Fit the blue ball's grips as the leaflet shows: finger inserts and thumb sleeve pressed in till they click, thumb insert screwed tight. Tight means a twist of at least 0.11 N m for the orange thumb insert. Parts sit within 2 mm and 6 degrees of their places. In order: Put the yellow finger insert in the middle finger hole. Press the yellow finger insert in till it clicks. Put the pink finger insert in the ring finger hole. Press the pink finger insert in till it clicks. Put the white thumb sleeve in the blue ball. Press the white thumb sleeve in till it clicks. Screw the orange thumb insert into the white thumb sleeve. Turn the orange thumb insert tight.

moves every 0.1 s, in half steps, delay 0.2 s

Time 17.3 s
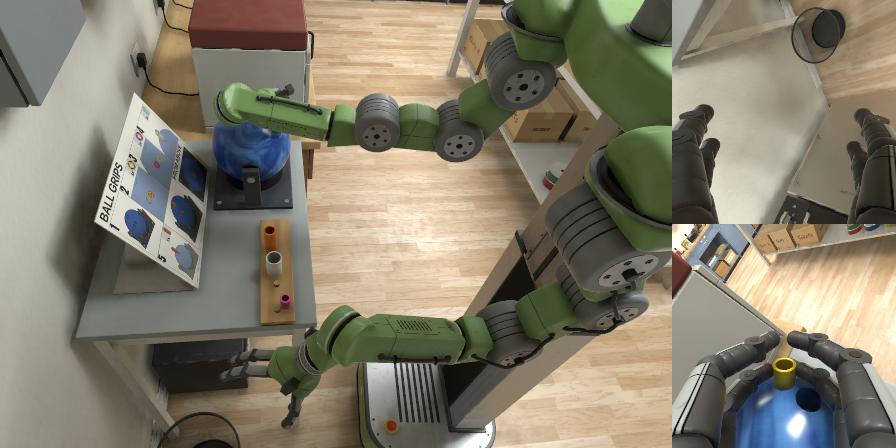C550 R487679493540555573554550432004t518490645i518510644m482518647r482482647e539645440 L485713319443582492577549460126t518574647i518426647m482426647r482574647e595677334

Rt500499500i500501500m500487495r500513495
Rt500495502i500507503m500493498r500507498
hold
R504498499t500499500i500501500m500490496r500511496
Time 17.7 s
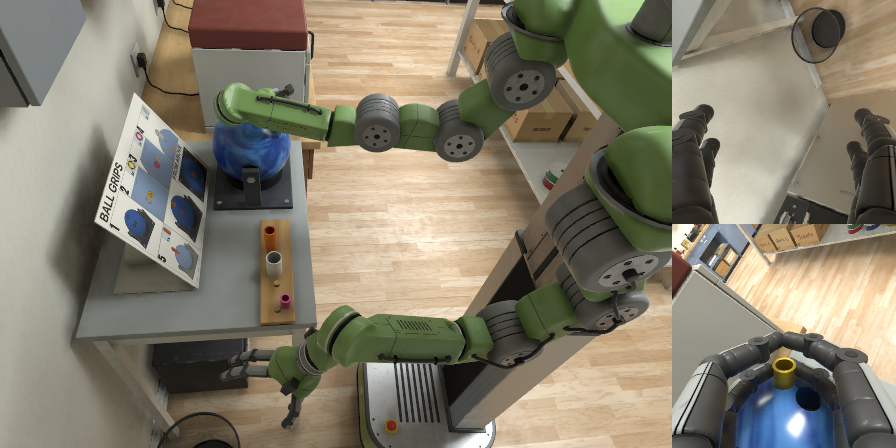C550 R487679493540555573554550433000t518493644i518506643m482517647r482483647e539645440 L485713319443582492577549460126t518574647i518426647m482426647r482574647e595677334

Rt500506497i500491496m500482493r500518493
Rt500510495i500486493m500477490r500523490
Ri500488495
Rt500503499i500495498m500482493r500519492
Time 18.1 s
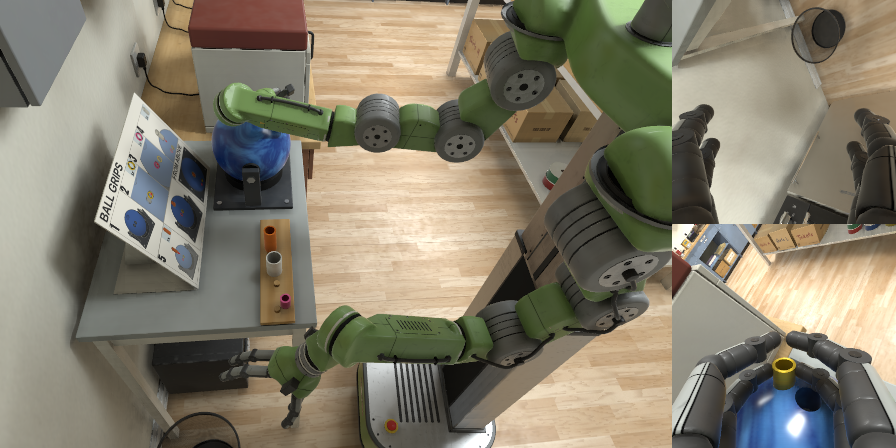C550 R487679493540555573554550433000t518492644i518508643m482517647r482482647e539645439 L485713319443582492577549460126t518574647i518426647m482426647r482574647e595677334

Rt500496502i500506503m500492498r500508497
Rt500495502i500507503m500493498r500507498
Rm500494498r500507498
Rt500493501i500508501m500498498r500502498
Rt500488501i500511501m500504499r500496499
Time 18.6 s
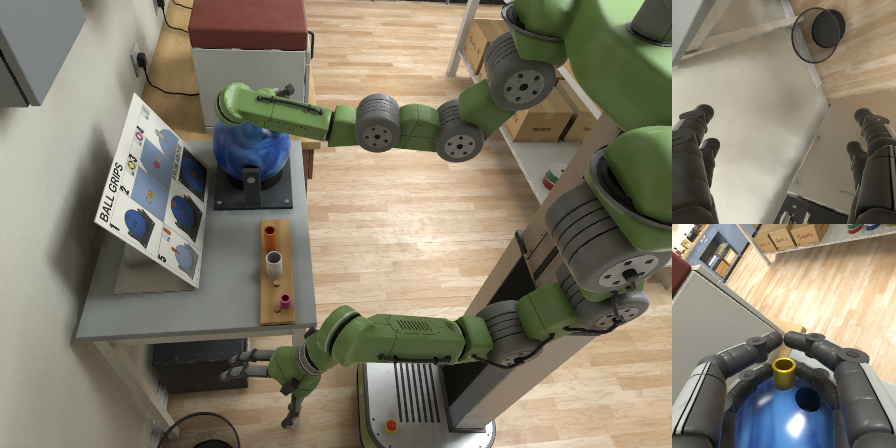C550 R487679493540555573554550433003t518491645i518509644m482517647r482482647e539645439 L485713319443582492577549460126t518574647i518426647m482426647r482574647e595677334

Rt500488501i500512501m500507499r500494499
Rt500492501m500507500r500494500
Rm500504500
hold
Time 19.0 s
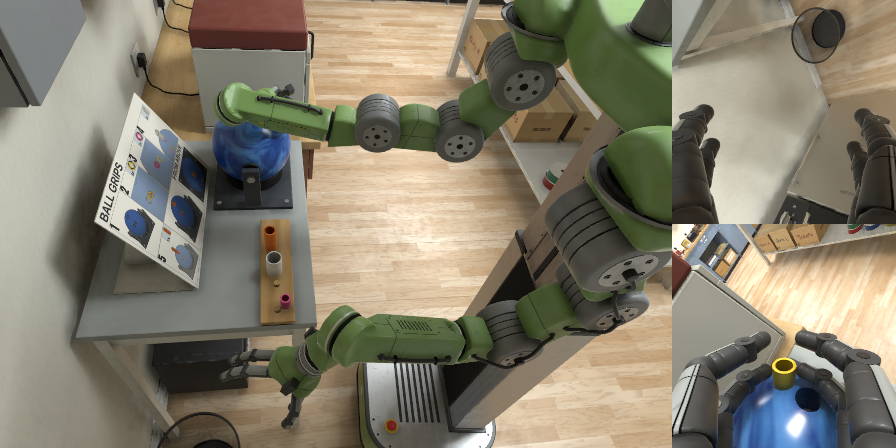C550 R487679493540555573554550433026t518479646i518520646m482521646r482479646e539645439 L485713319443582492577549460126t518574647i518426647m482426647r482574647e595677334

hold
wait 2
R506494500
R515486501
R523480501498506506500t500504500i500496500m500496500r500504500
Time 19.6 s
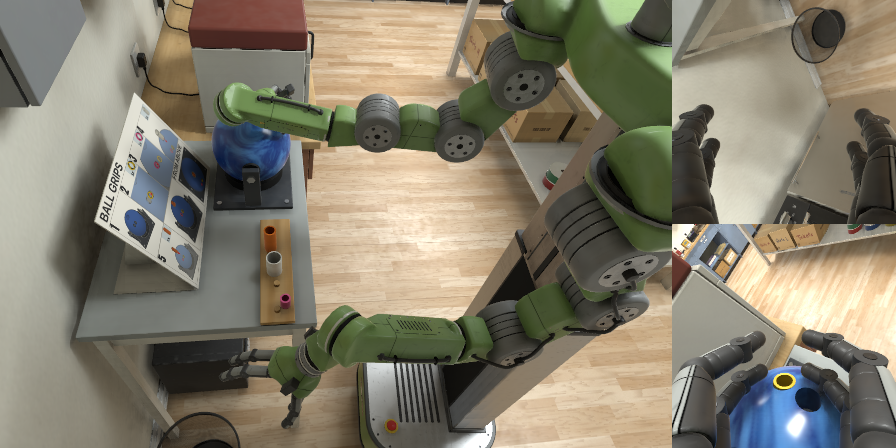C550 R487679493540555573554550433033t518476647i518525646m482525646r482475647e539645439 L485713319443582492577549460126t518574647i518426647m482426647r482574647e595677334

R526476505497518522500t500510500i500491500m500491500r500510500
R523478508493532540500t500505500i500496500m500496500r500505500
R516486510490544554500t500505500i500496500m500496500r500505500
R511494510489550562500t500505500i500496500m500496500r500505500
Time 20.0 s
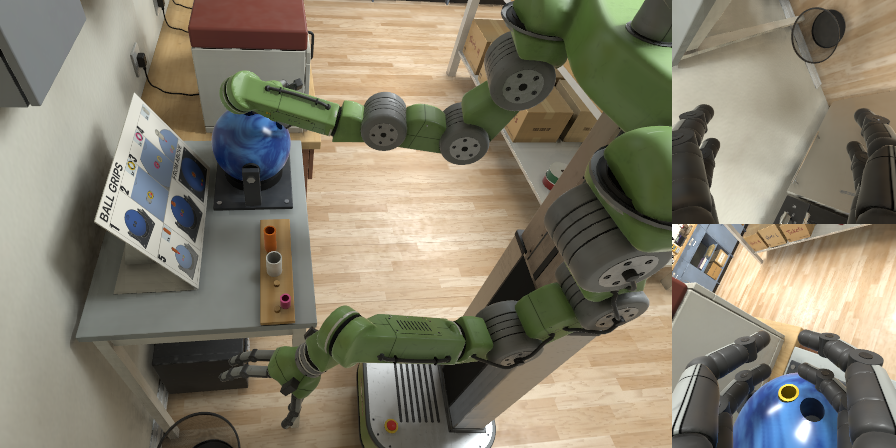C550 R491675494539562568541554427021t518482647i518519646m482520646r482481647e543644440 L485713319443582492577549460126t518574647i518426647m482426647r482574647e595677334

R508498509490552566500
R506496508490552566500t500505500i500496500m500495500r500505500
R506496506488552566500t500505500i500496500m500495500r500505500
R506498506488552566500t500505500i500496500m500495500r500505500
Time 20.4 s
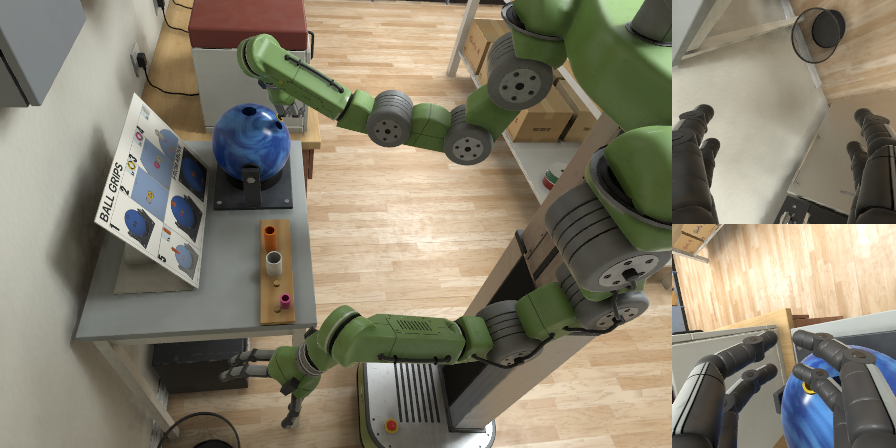C550 R492675495526583550484555418012t518488647i518516646m482516646r482486647e547646446 L485713319443582492577549460126t518574647i518426647m482426647r482574647e595677334

R507500504490552566500t500505500i500495500m500495500r500505500
R507502504490554566500t500504500i500495500m500495500r500505500
R505502504488552566500t500503500i500495500m500495500r500505500
R505502504488552566500i500495500m500495500
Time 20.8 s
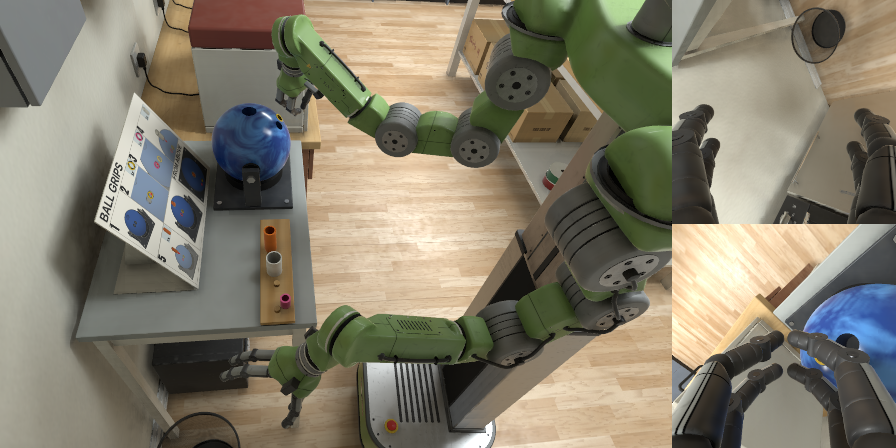C550 R493675496498593537431526432001t518494647i518511646m482510647r482491647e554656450 L485712319443582492577549460126t518574647i518426647m482426647r482574647e595677334

R503502503490552566500t500502499i500498499m500498499r500502499
R504502501490552566500t500505498i500494497m500494497r500507497
R504504501490552566500
R501506498488552566500
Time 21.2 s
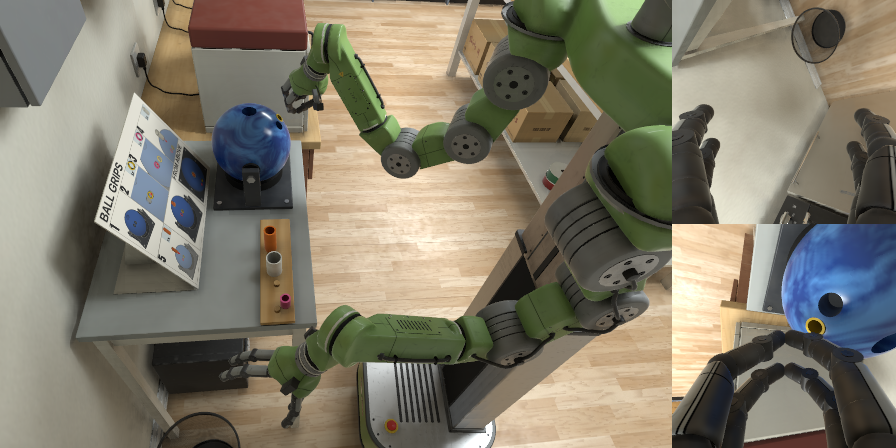C550 R492676497466586537409480465000t518495647i518508647m482507647r482494647e561675451 L485713319443582492577549460126t518574647i518426647m482426647r482574647e595677334

R499506497490546560500
R499508497494538549500
R497508497495526534500
R499506497497514520500
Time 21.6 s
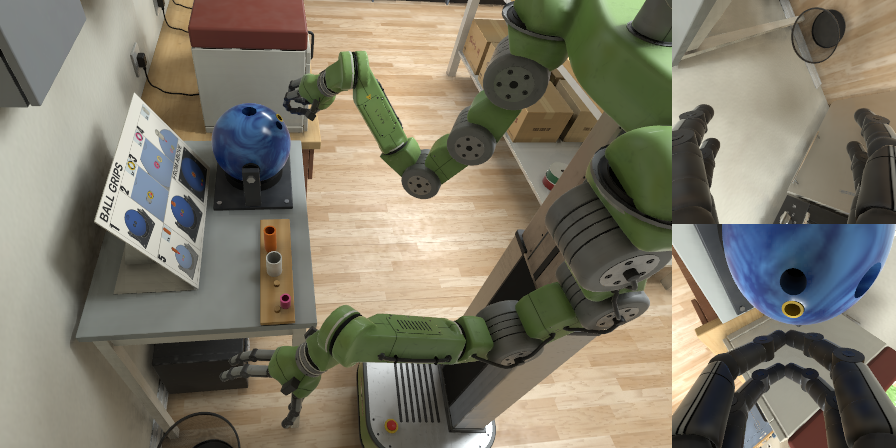C550 R491677498445569548421438500000t518496647i518508647m482507646r482494647e575685445 L485712319443582492577549460126t518574647i518426647m482426647r482574647e595677334

Rt500503498i500495498m500495498
Rr500505497
hold
Rr500505498
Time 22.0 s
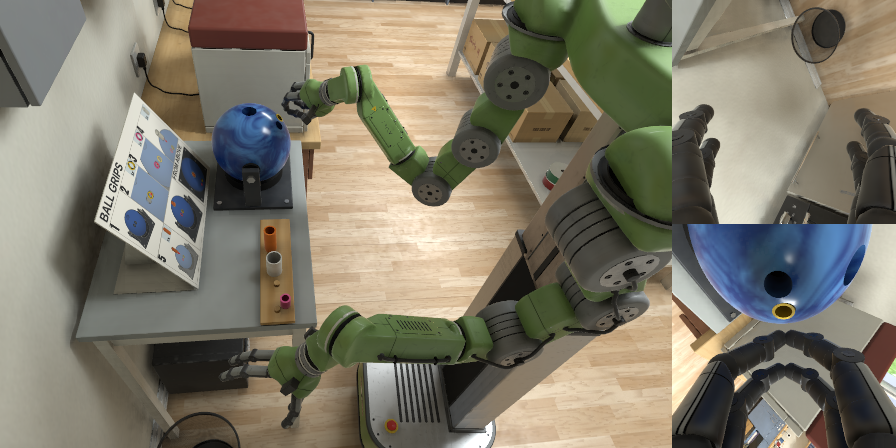C550 R491678497442563552430429508000t518496646i518508646m482507646r482494647e582688441 L485713319443582492577549460126t518574647i518426647m482426647r482574647e595677334

R501500498m500496498r500505498
R494504498
R488510498
R485514499
R484516499i500496498
R484516497
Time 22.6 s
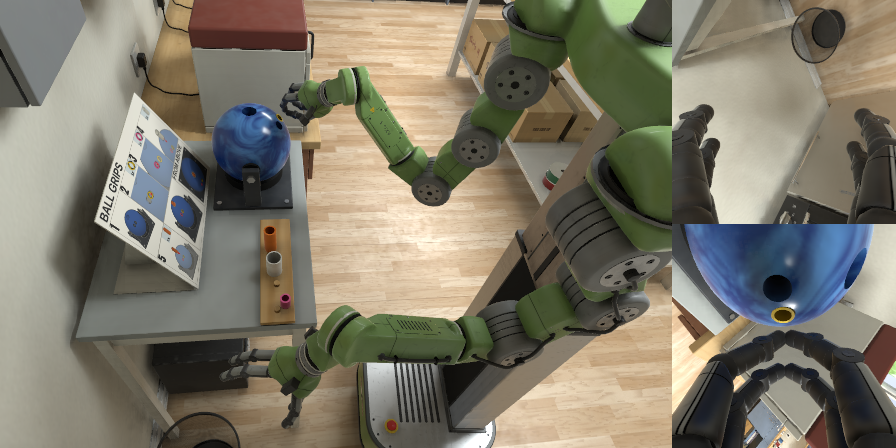C550 R489679497442563552430429508000t518495646i518508646m482507646r482494647e581688441 L485712319443582492577549460126t518574647i518426647m482426647r482574647e595677334

R486514497t500503499
R484514497
R482520498t500506497i500491497m500491496r500510495
R478526497498500499500t500512494i500485493m500483491r500517491
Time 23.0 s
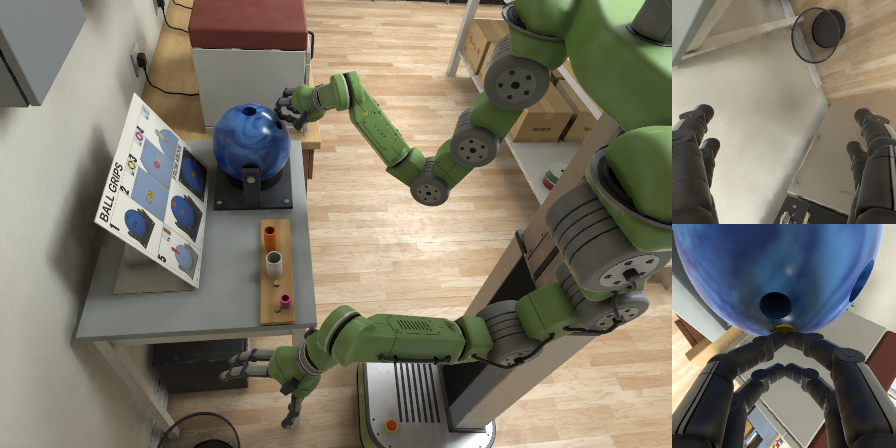C550 R485682497442562552430429508000t518495646i518507645m482507646r482494647e580687441 L485712319443582492577549460126t518574647i518426647m482426647r482574647e595677334

R476528496t500514493i500483492m500481490r500520489
R478528497
Rr500519490
Rt500515493i500483494m500481491
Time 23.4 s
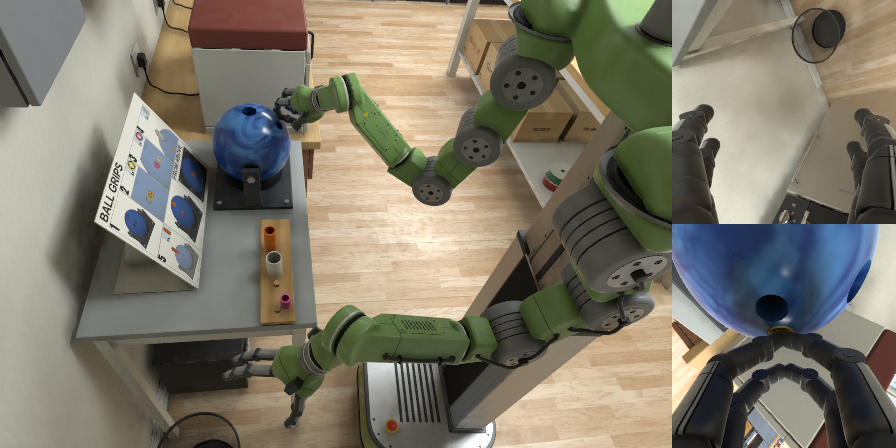C550 R485682497441561553432427508000t518495646i518505643m482506646r482495646e580687441 L486712319443582492577550460126t518574647i518426647m482426647r482574647e595677334

Rr500519490
R482526496
R491518497m500481490
R503506491t500514493i500485494m500482491r500518491
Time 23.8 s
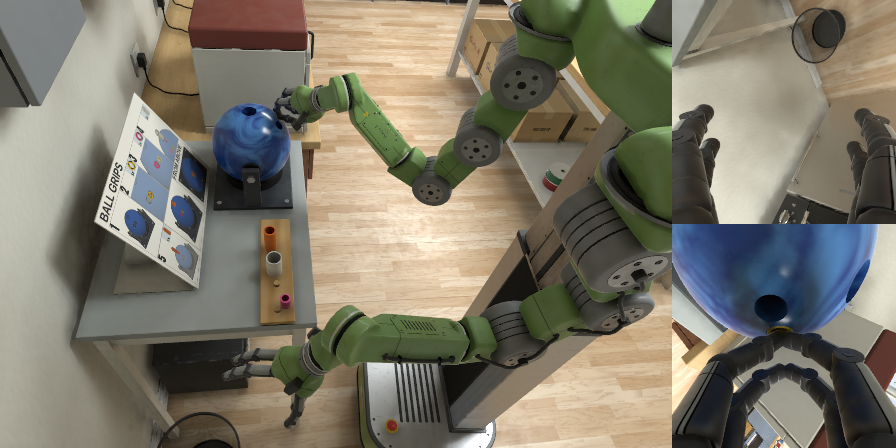C550 R484682497441561552432427508000t518495647i518505644m482506646r482495646e580687441 L486712319443582492577550460126t518574647i518426647m482426647r482574647e595677334

R522490474502496494500t500507496i500492497m500490495r500510495
R535480446506490496500t500498499i500500501m500500499r500500499
R536490413508482496500t500489500i500510501m500510500r500489500
R529502389512474496500t500484500i500516501m500515500r500484500
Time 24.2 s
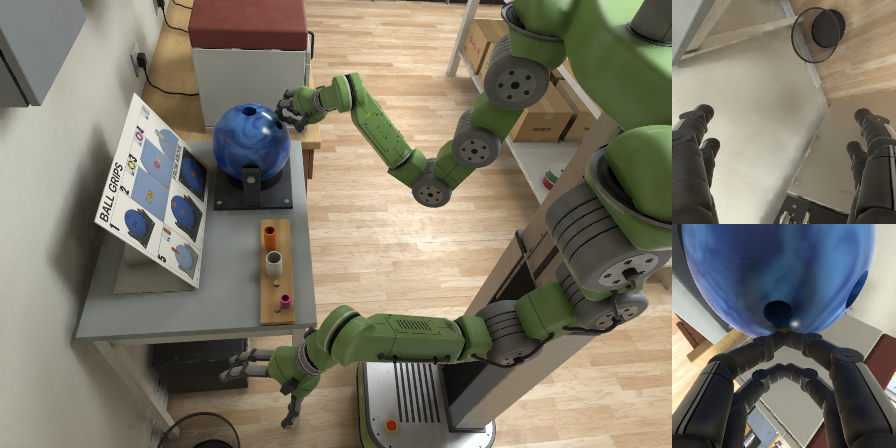C550 R487681493441562551430429506000t518495647i518506645m482506646r482495646e581688440 L484713319444582492577549460126t518574647i518426647m482426647r482574647e595677334

R524512381515466493500t500481500i500520501m500519501r500480501
R516518385518456489500m500515501r500485501
R509520393523446489500
R505522398525440488500
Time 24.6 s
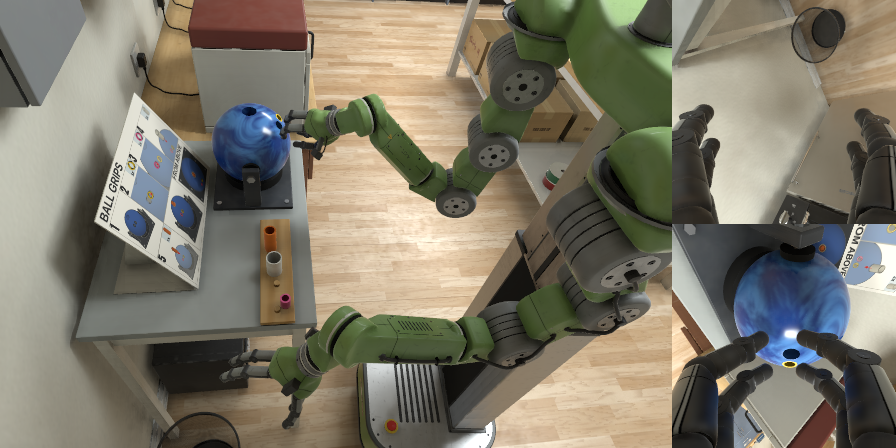C550 R492682469433560543428433483031t518476647i518523647m482522646r482478647e594690434 L485712319443582492577550460126t518574647i518426647m482426647r482574647e595677334

R505520405528434486500m500501500
R508518408529430484500
R508518410529430484500
R507518411530428487500
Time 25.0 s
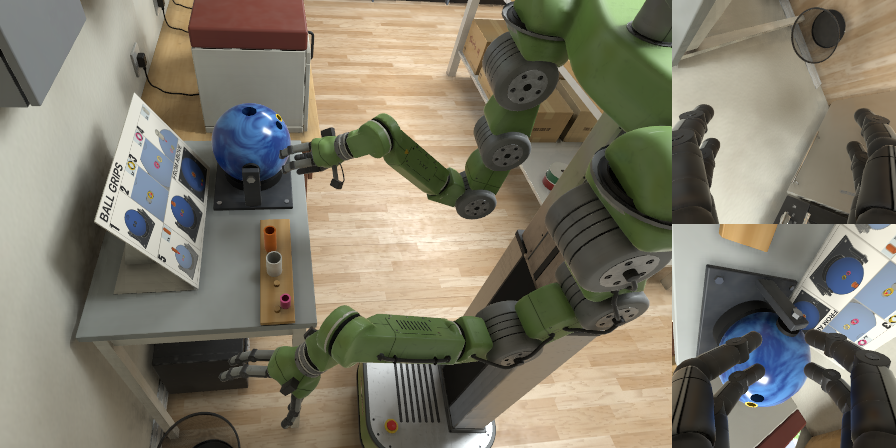C550 R493687447424561523440448440039t518472646i518528647m482528647r482472647e605690434 L484713319443582492577549460126t518574647i518426647m482426647r482574647e595677334

R504518413530428487500
R502518412529430484500
R502520408529432484500
R501522403528434486500
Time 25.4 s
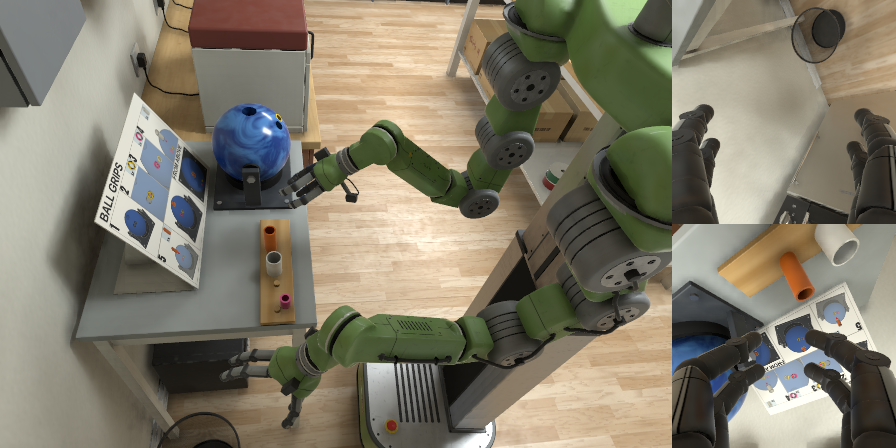C550 R494692427426568498476471407039t518472646i518528647m482528647r482472647e606689434 L485712319443582492577549460126t518574647i518426647m482426647r482574647e595677334

R501526397526438486500
R501528391522444486500
R500528388517454489500
R501530391513464492500
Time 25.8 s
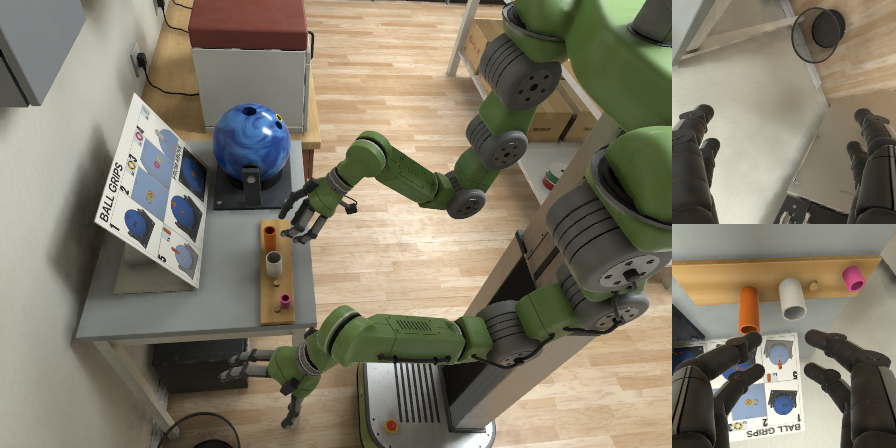C550 R494698405439577481520492402039t518472646i518528647m482528647r482472647e597689433 L485713319443582492577549460126t518574647i518426647m482426647r482574647e595677334

R500532401510474495500
R499530422505482498500
R500524449503488499500
R500516475
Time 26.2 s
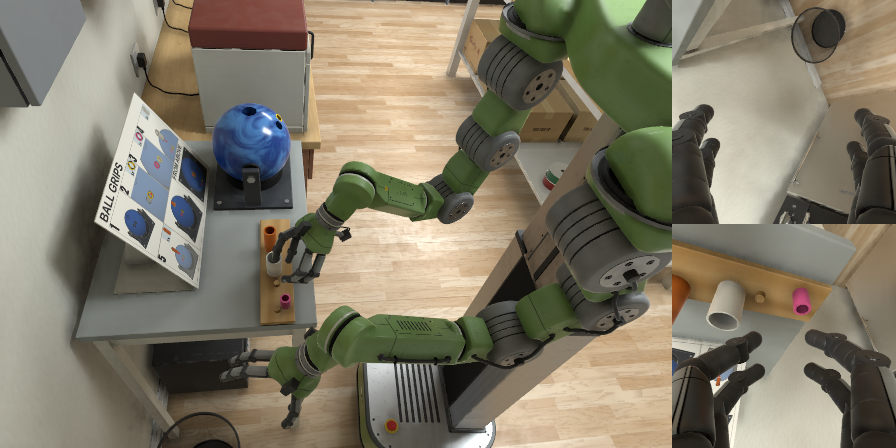C550 R493705382449583476542500409039t518472646i518528647m482528647r482472647e588688428 L485713319443582492577549460126t518574647i518426647m482426647r482574647e595677334

R501506492500498500500
hold
hold
hold
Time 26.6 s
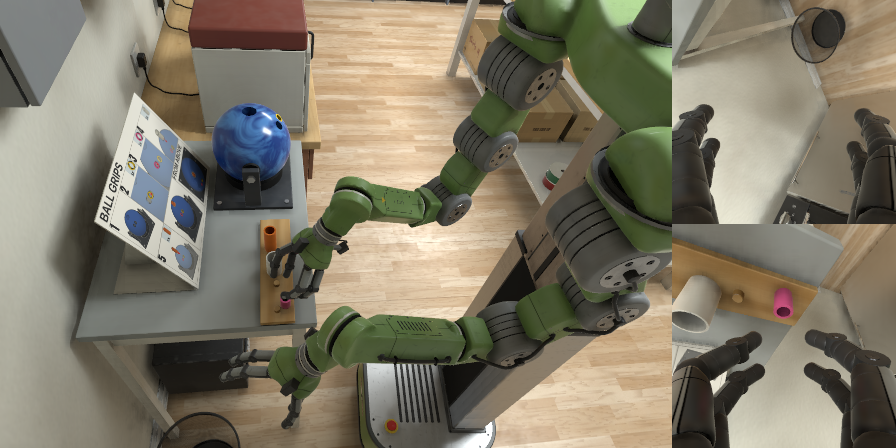C550 R493708377451583475546501411039t518472646i518528647m482528647r482472647e586688426 L485713319443582492577549460126t518574647i518426647m482426647r482574647e595677334

R502500501
R502504501
R498516499
R496530499
R493540496
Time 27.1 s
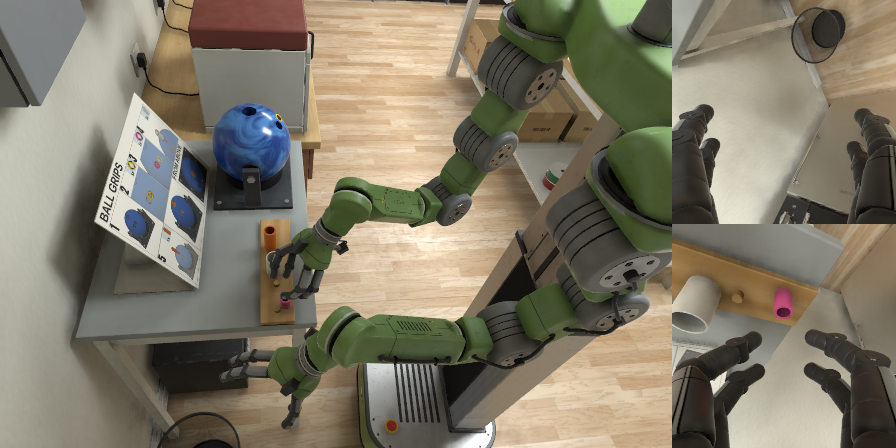C550 R493709377450583475546500411039t518472646i518528647m482528647r482472647e586688426 L485713319443582492577549460126t518574647i518426647m482426647r482574647e595677334

R491544495
R493540496
R494530498t500504500i500495500m500495500r500505500
R498520499t500509500i500489500m500490500r500511500
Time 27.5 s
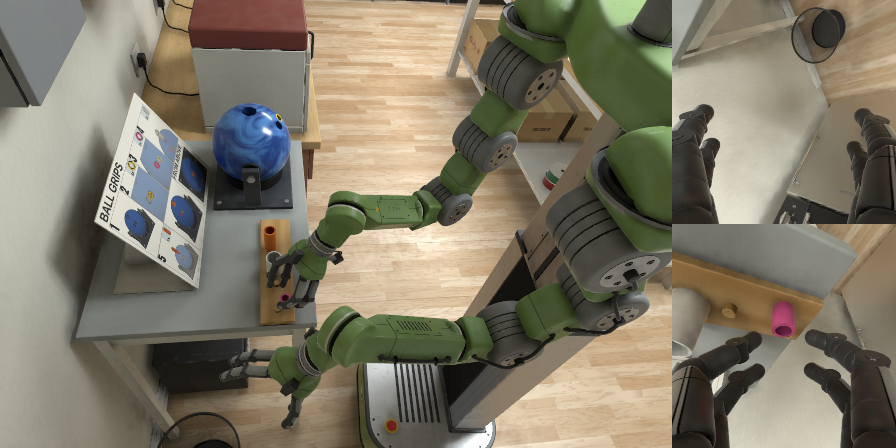C550 R491718376451583475546500411039t518472646i518528647m482528647r482472647e586689427 L485713319443582492577549460126t518574647i518426647m482426647r482574647e595677334

R500514500t500511500i500487500m500488500r500512500
Rt500511501i500489500m500488500r500512500
Rt500503499i500494498m500494498r500506498
Rt500507496i500487494m500490495r500510495
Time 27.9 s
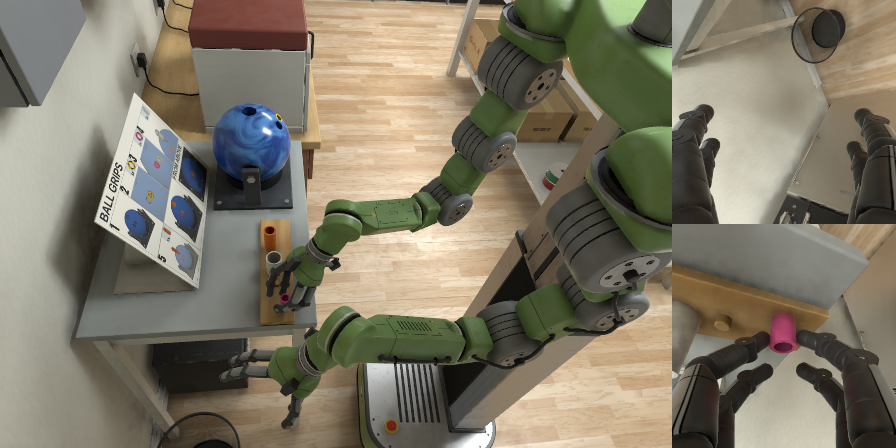C550 R490722375451583475546500411021t518481647i518518647m482518647r482482647e587689427 L485713319443582492577549460126t518574647i518426647m482426647r482574647e595677334

Rt500512493i500480490m500486492r500515492
Rt500513494m500487494
Rt500515494i500481492r500509496
Rt500514495r500508497
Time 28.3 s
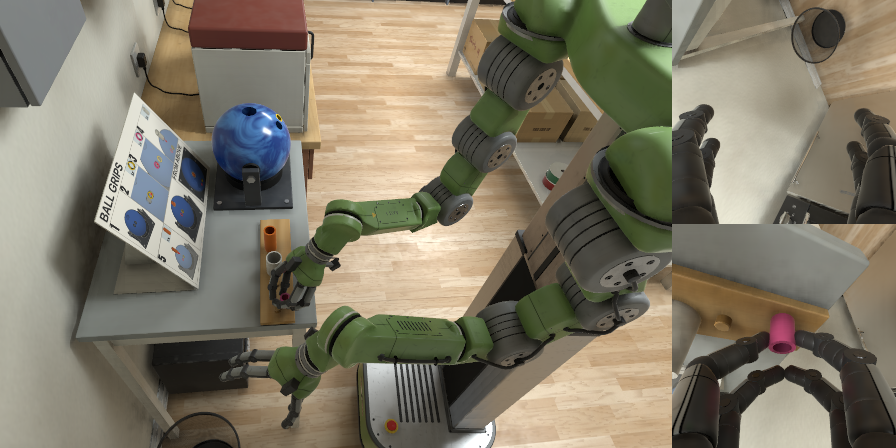C550 R490722375451583475546500411018t518482646i518516646m482506642r482494642e587689427 L485713319443582492577549460126t518574647i518426647m482426647r482574647e595677334

hold
Rm500492497
R501498503
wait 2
R502486501
R505468504
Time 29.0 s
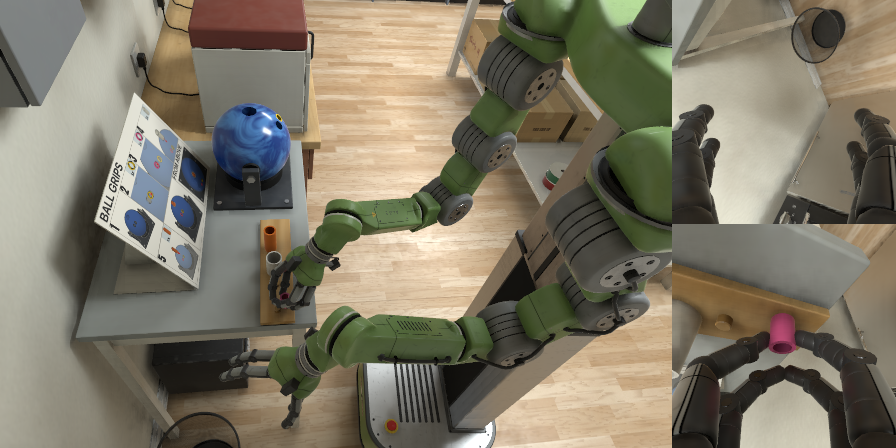C550 R490722375450583475546500411018t518482646i518516646m482506642r482494642e587689427 L485713319443582492577549460126t518574647i518426647m482426647r482574647e595677334

R518448521497504501500
R531436546495512502500
R532432574492518506500
R527434596489524509500
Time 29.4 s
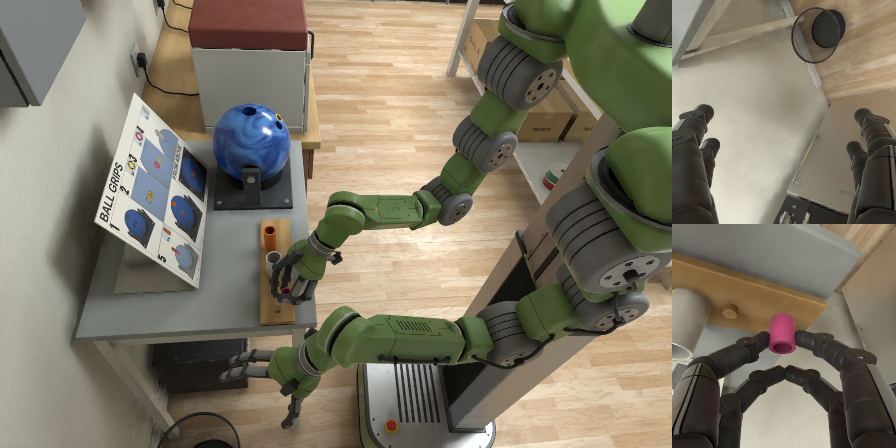C550 R491716377450583475545500411018t518482646i518516646m482506642r482494642e588689428 L484713319443582492577549460126t518574647i518426647m482426647r482574647e595677334

R519440606486534510500
R513446610483542513500
R509454609478550516500
R509458604475556519500
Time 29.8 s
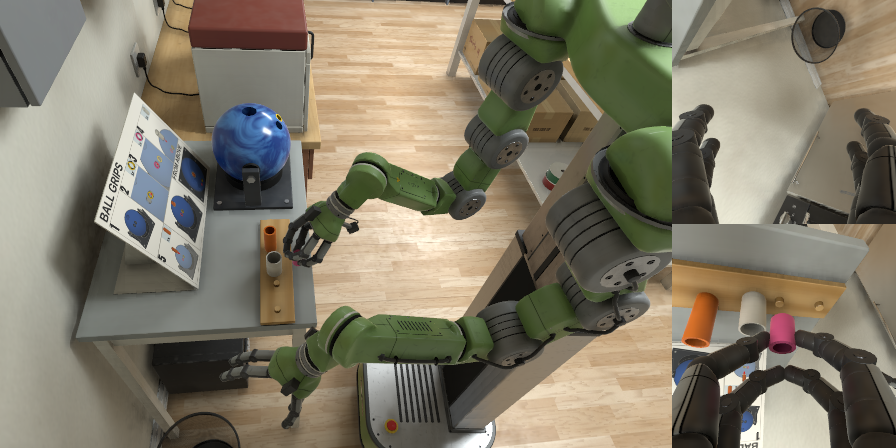C550 R497701396441577478528494404018t518482646i518516646m482506642r482494642e598689433 L485712319443582492577549460126t518574647i518426647m482426647r482574647e595677334

R508462602474560521500
R506464601474564521500
R503468598474566521500
R503468598473566523500
